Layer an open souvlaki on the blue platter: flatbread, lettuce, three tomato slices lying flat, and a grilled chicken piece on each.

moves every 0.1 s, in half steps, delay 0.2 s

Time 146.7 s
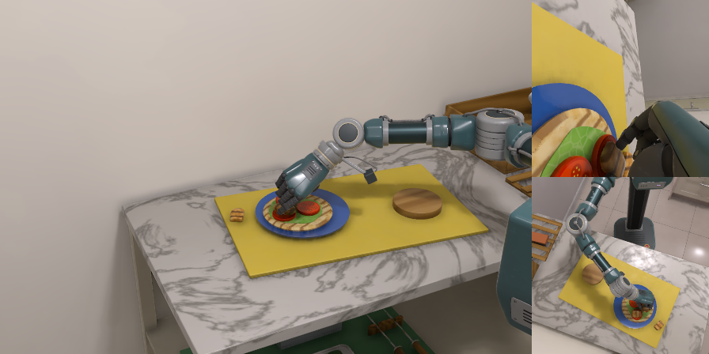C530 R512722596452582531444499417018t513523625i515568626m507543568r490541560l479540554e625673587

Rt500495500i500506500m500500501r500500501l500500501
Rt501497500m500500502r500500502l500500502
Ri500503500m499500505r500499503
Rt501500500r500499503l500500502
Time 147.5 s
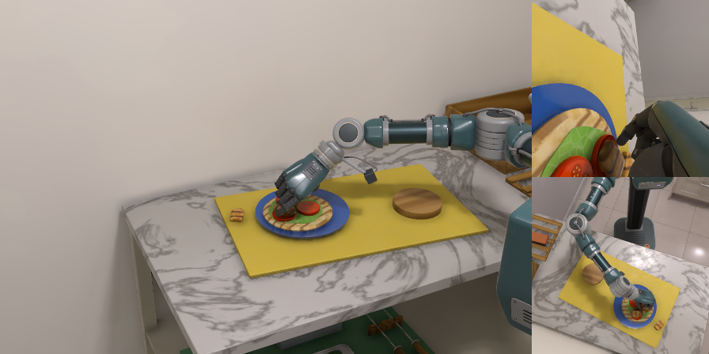C530 R512722596452582531444499417025t515519624i515575626m506543573r490540564l478540557e625672587

R501466496l501499501
R500476497
hold
hold
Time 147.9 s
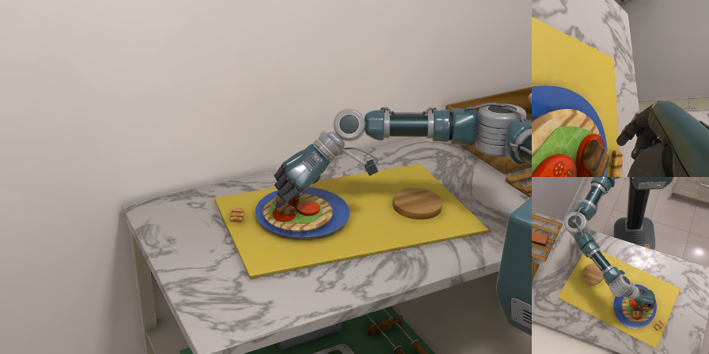C530 R512715596452582531444499417025t515519624i515575626m506543574r490540566l479540559e626669587

hold
R494500497501504501500t500497500i500503500
R487500496501512501500
R476500496500522500500e484480496
R469500498501532499500e476472494
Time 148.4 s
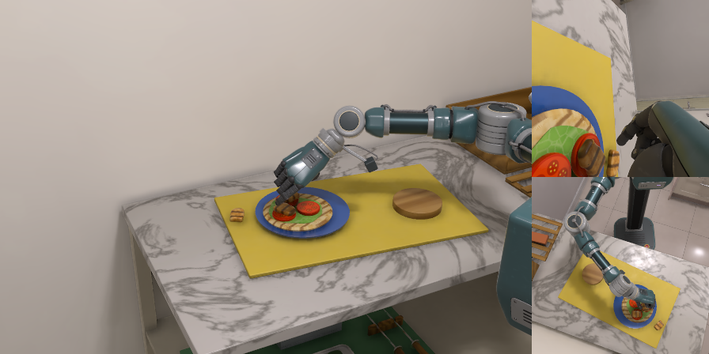C530 R511714597452582532443499418027t515518625i515576626m506543574r490540566l479539559e625669587

R462500500501536499500e467470491
R460502498500538500500e459468488
R459502500500538500500e456468483
R460496498500538500500e451464479
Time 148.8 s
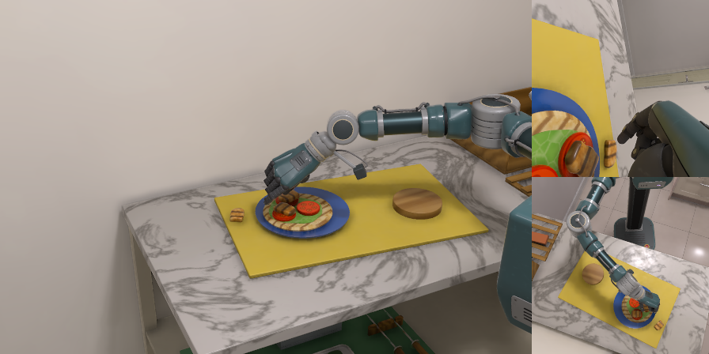C530 R505715597461582542426500433029t515516624i515577626m506543574r490540566l479539559e619662586

R462502497500538500500e447470474
R460502501500538500500e441474469
R458502501500540500500e438484463
R455506501500540500500e435496458
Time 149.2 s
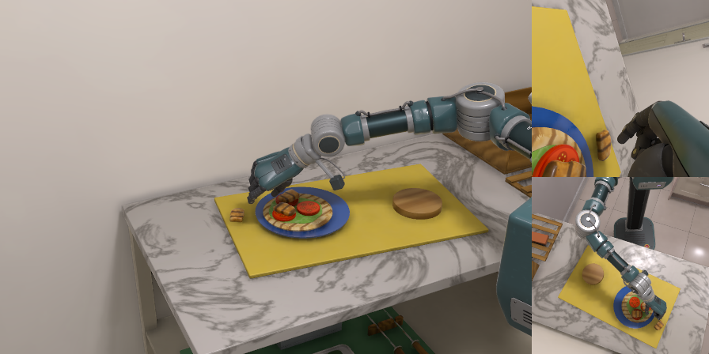C530 R497715598474582551411500455029t515516624i515577626m506543574r490540566l479539559e608655580

R455510501500536500500
R458512501501534501500
R467512499503526500500
R477508498501518499500
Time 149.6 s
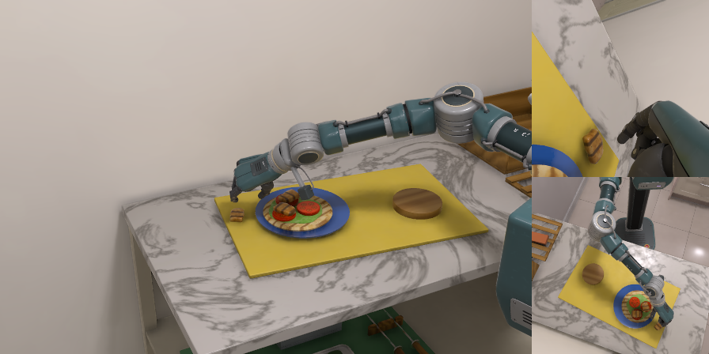C530 R488716600488582556402499480029t515516624i515577626m506543574r490540566l479539559e595656572

hold
hold
R503498497501500501500
hold
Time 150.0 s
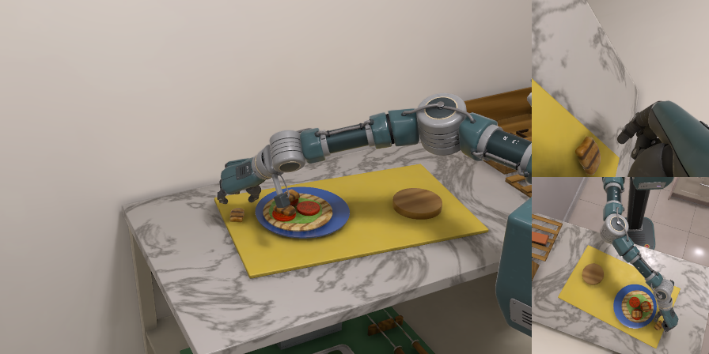C530 R484718600495582557400500491029t515516624i515577626m506543574r490540566l479539559e590657568

hold
R500514500500498500500t500499500i500501500
R499528504500496500500t500496500i500504500
R499540504
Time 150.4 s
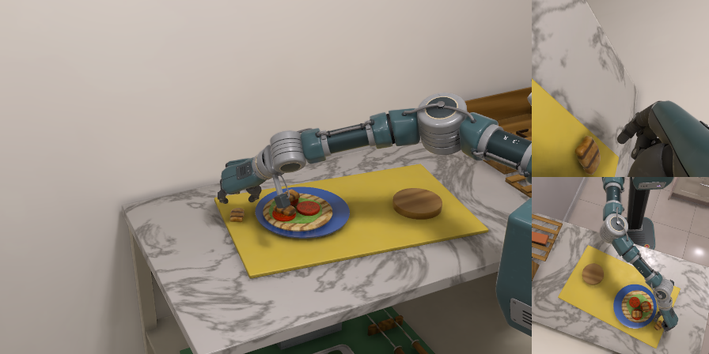C530 R484718600495582557400500491029t515516624i515577626m506543574r490540566l479539559e590658568

R497540503500498500500
R499536499
R501528499
R503516497
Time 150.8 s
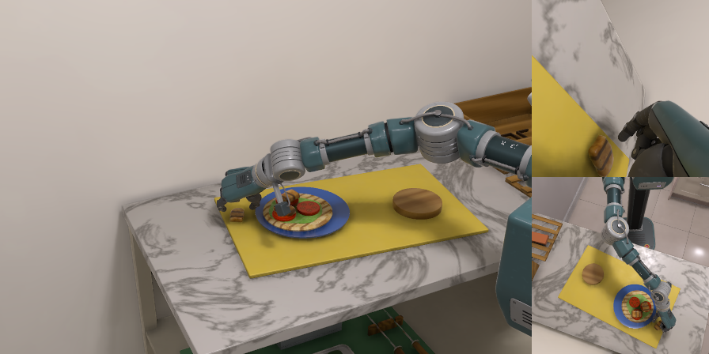C530 R483726601494582557401500489035t514513624i515581626m506543574r490540566l479539559e589664566

Rt501499500
hold
Rt502503500i500497499
Rt502509500i500492499
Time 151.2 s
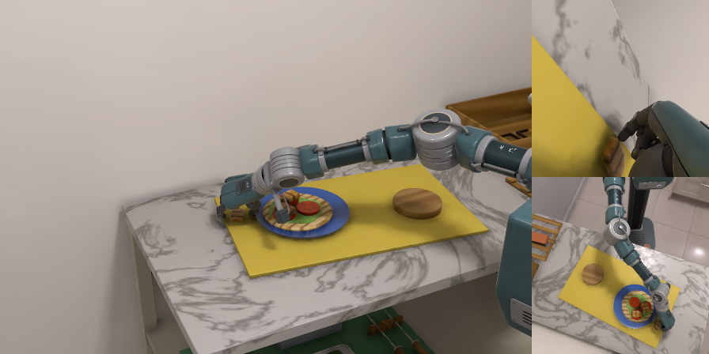C530 R483729601494582557401500489034t513513624i515581626m506543574r490540566l479539559e589665566

Rt502512500i500488500
Rt502512500i500499500
Rt502511500
Rt502512500
Rt503502499i501495499
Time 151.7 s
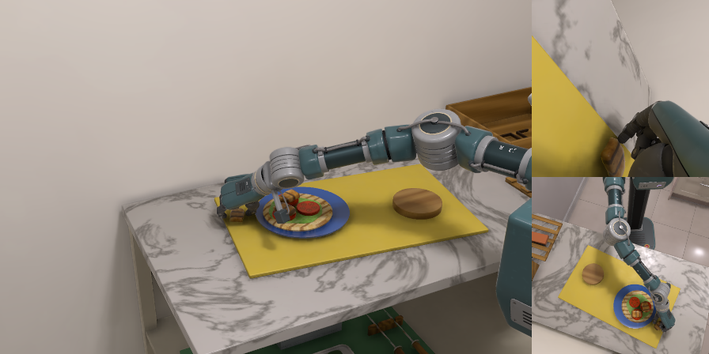C530 R483729601494582557401500489025t513521625i515580626m506543574r490540566l479539559e589665566

Rt503504498i501489499m500500497r500501498l500500498
Rr500500497
Rm500500497l501500497
R506500497500500500500m500500497r500500497
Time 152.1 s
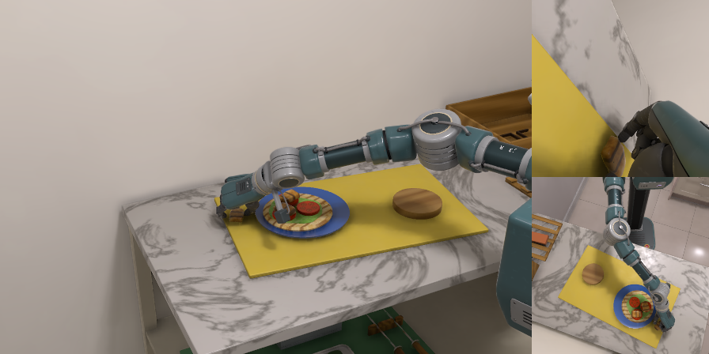C530 R483729601493582557401500489021t513525623i515578625m506543572r490540564l479539558e589665566

R506492497m500500497r500500497l501501498
R506480497m500500497r500500497l500500498
R504460498m500500497r500500497l500500498
R503450497t500503500m500500497l500501498
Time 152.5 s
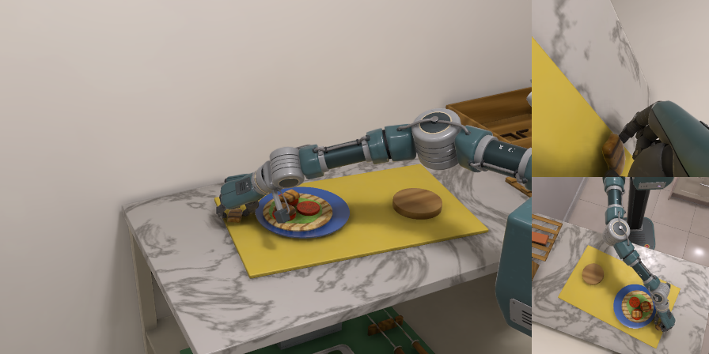C530 R483727601493582557401500489016t515527623i515573625m506543568r490540561l479540555e589664567

R501456496t500502500i500499500m500501498r500501499
R501466496m500501500r500502500l500501500e496482499
R501480496i500498500m500500502l500500501e493486496
hold
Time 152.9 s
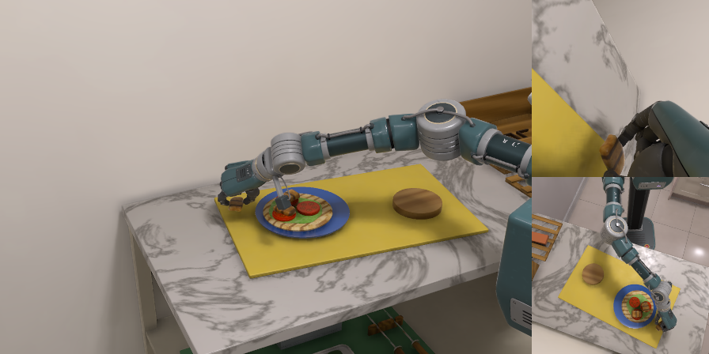C530 R484719602493582557401500489017t515527623i515572625m506544566r490541559l479541553e590659568

Rr500500501
Rt500502500
hold
Rt500503500
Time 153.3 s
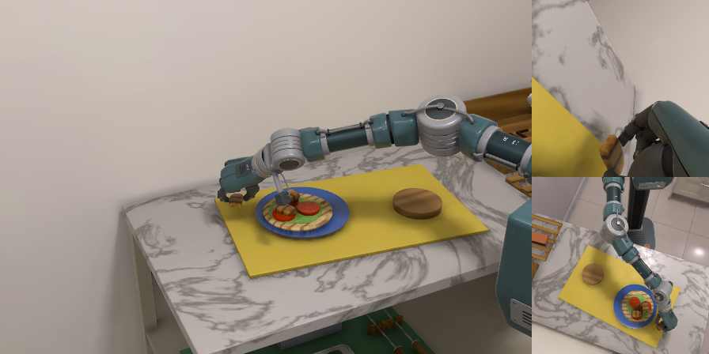C530 R484718601493582557401500489017t515526624i515572625m506544567r490541560l478541554e590658568

hold
R501500496
Ri500497500
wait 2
Rt500504499i500496499
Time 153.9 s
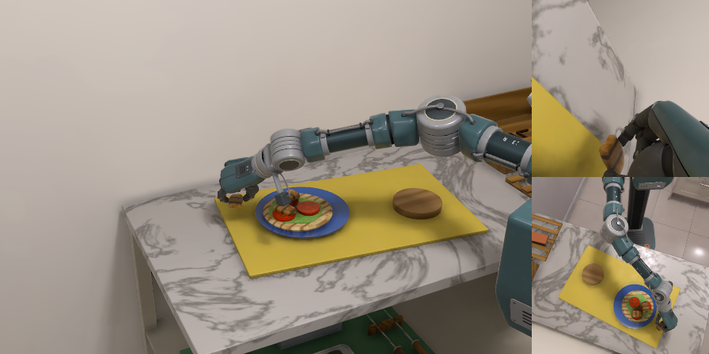C530 R484718601493582557401500489016t515527624i515572625m506544568r490541560l478541554e590658568

R508492497500498500500
R520482497500494500500
R541476500500488500500
R565482501500478500500
R586490502500470500500
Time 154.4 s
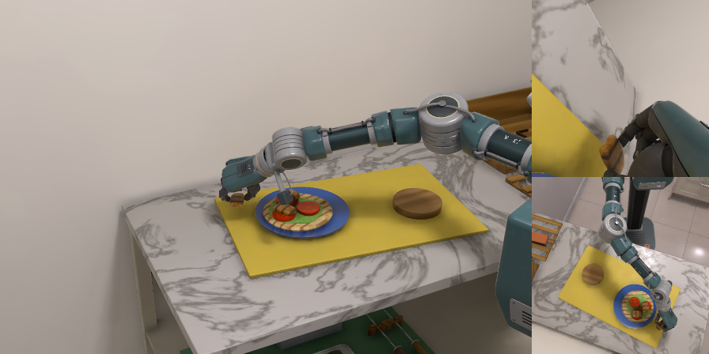C530 R486716601492582557401500486016t515527624i515571625m506544568r490541560l478541554e595655572

R598496502500466500500e606484560
R603498502500464500500t500505499
R603500502500464500500i501495500r500500499
R599500500500466500500t500506499m500500499
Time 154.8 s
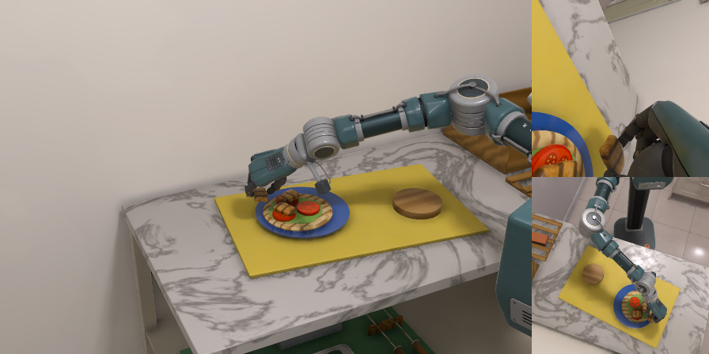C530 R503714602480582554406500465016t515527624i515571625m506544568r490541560l478541554e617651584

R593502500499466499500t501507499i501494499m500501498r500501498l500500499
R572512500499474499500i501493499
R541526500500484500500l500501498
R514536497500494500500i500495499m500500499
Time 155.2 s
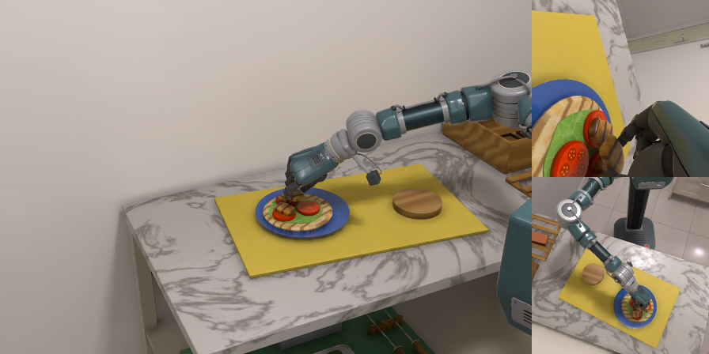C530 R523715603467582548417500444015t515528624i515571625m506544566r490542559l478541554e638655590

R503532497t500504499i500497499m500499500l501500500
R501522496t500502500i500498500m500500501l500499501
Rt500499500i501500500m500500501
Rm500501500
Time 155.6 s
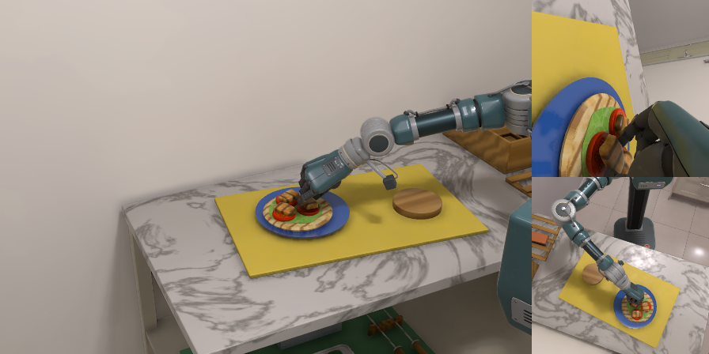C530 R526721603465582546420499441015t515528624i515572625m506544565r490542558l479541553e639659590

Rt500498500i500501500
Rt501498500i500502500
Rt501497500i500503500
Rt500491500i500506500m500499503r500499502l500500502
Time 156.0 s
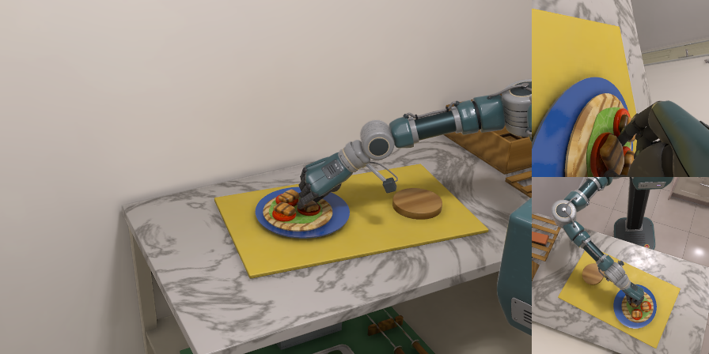C530 R526722603465582546420499441018t514526624i516573626m506545566r490542558l478540553e639659590

Rt500492500i500504500m500499505r500498503
Ri499501500m500500505r500499503
Rm500500505l501500502
R500490497r500500502
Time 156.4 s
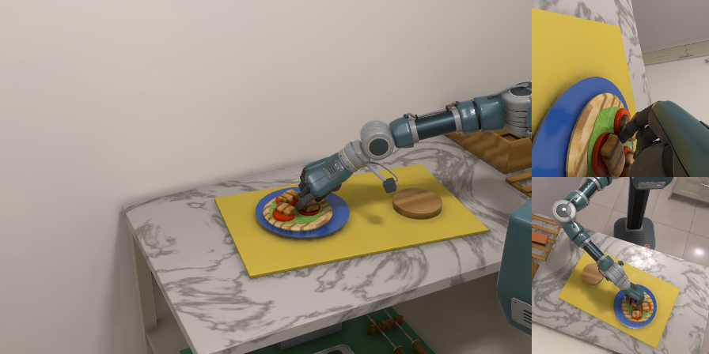C530 R526722603466582546419499441028t515518624i516578626m506544569r490541561l478540555e639659590

R500476497m500499503e500490500
R500464497r500500502l500500502e500484500
R501462496r500500502e503486500
R501472496e500492500
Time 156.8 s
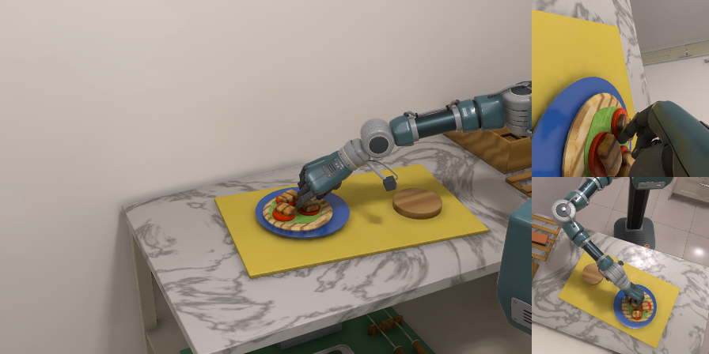C530 R526719603465582546419499441029t515517624i515577626m506544574r490541563l479540557e639657590

R500486497r500500502l500499501e501494499
Re497502500
hold
Rl501500501
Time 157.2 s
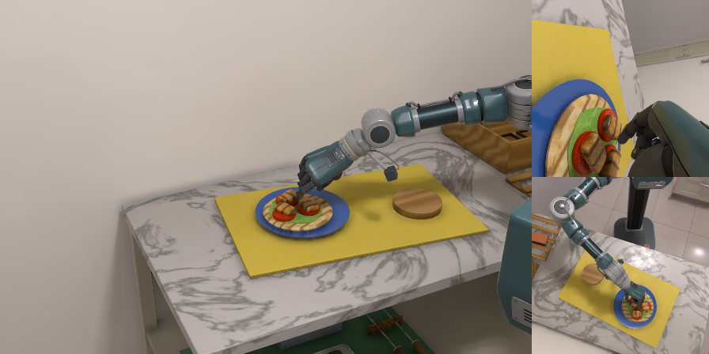C530 R526715603465582546419499441028t515517624i515577626m506543574r490541565l478540559e640655590

hold
R501486496
R501468496
R515448484t500494500i500505500
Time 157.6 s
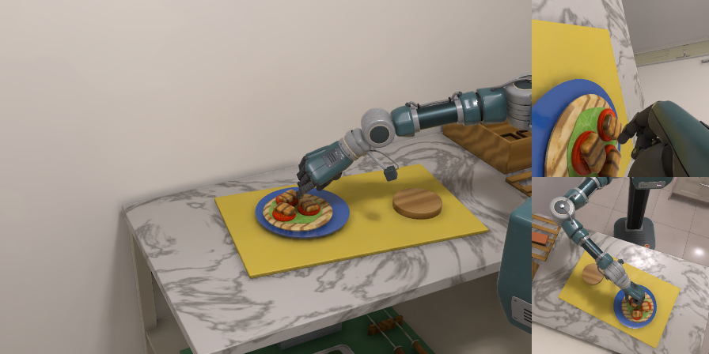C530 R526715603466582546419499441028t515517624i515577626m506543574r490541566l479539559e640655590

R542438465t500489500i500511500e545466499
R565434449t500484500i500515500e568456495
R576434440t500486500i500514500
R578436439
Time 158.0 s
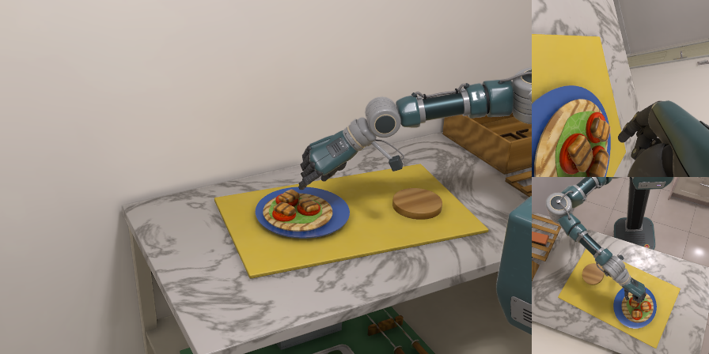C530 R531704599465582546419499441040t515509624i515585626m506543574r490541566l479539560e649648590

R575440442
R564448450
R544462462
R525478477
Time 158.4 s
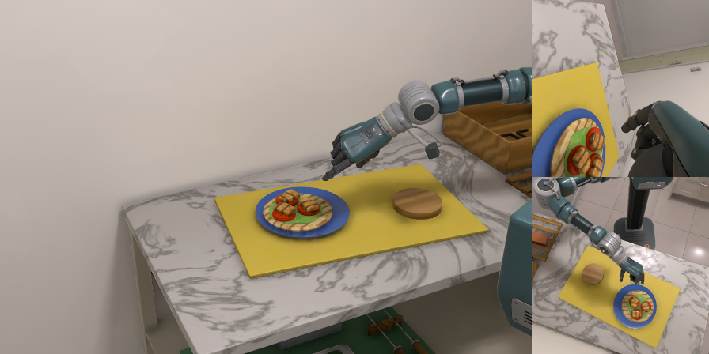C530 R547691587465581546419499441057t515498624i515596626m506543574r490541566l479539560e664644588

R511492488
hold
hold
hold
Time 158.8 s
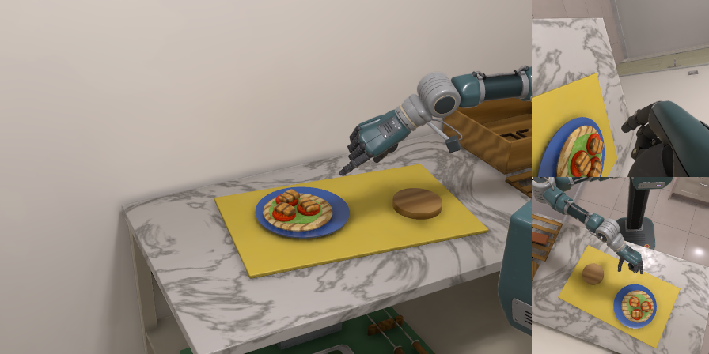C530 R552687583465582546419499441057t515498624i515596626m506543574r490541566l479539560e667644587

hold
hold
hold
hold
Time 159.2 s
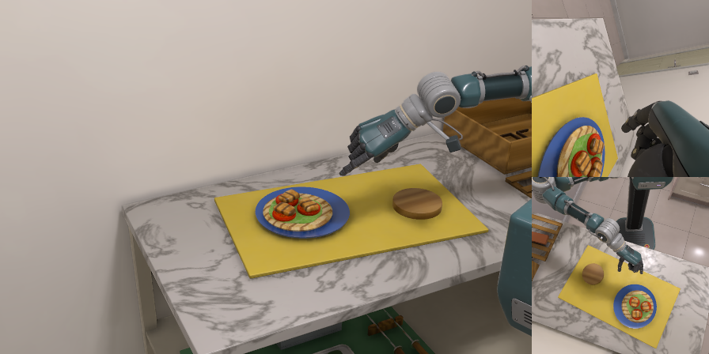C530 R552687583465582546420499441057t515498624i515596626m506543574r490541566l479539560e667644587

hold
hold
hold
hold
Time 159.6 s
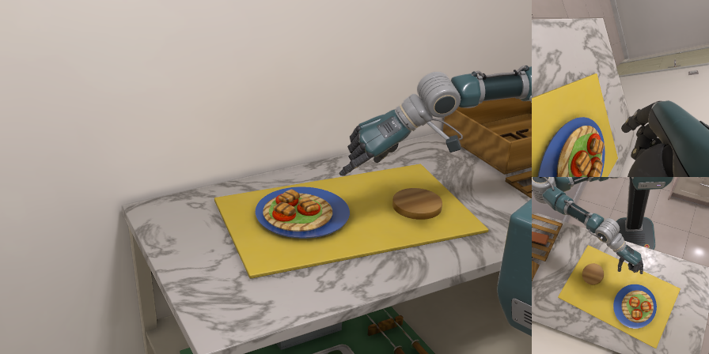C530 R552687583465582546420499441057t515498624i515596626m506543574r490541566l479539560e667644587

done
